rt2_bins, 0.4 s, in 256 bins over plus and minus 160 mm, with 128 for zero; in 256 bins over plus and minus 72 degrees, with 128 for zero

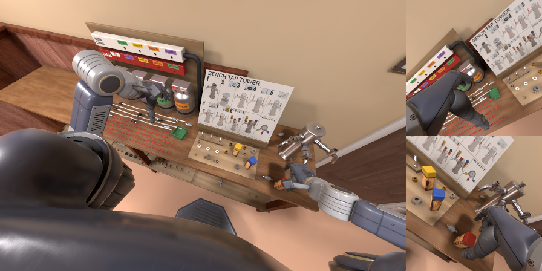R 366 -265 912, 0 0 -100, 100 7 0, 53, tips 15 0 125, 15 92 125, 6 43 75, -10 40 66, -22 39 60. L 382 295 1131, 0 0 -100, -100 0 0, 96, tips 15 12 123, 21 -106 124, 4 -106 125, -13 -107 122, -28 -104 102. Base. Camera 98 23 1507, 50 18 -85, 33 -94 0

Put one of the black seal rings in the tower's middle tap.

0 124 162 133 128 128 127 177 129 137 115 129 116 116 128 128 128 128 128 128 128 128 128 128 128 128 128 128 128 0 128 128 128 128 128 128 128 128 128 128 128 128 128 128 128 128 128 128
